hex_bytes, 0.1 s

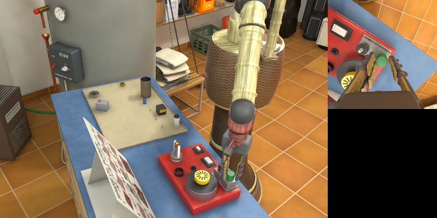R 266 881 865, 2 100 1, 87 -1 -50, 35. Base. Camera 997, 1 57 82, 100 -2 0

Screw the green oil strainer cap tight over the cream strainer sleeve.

7FF7FB805800800800E13800800800
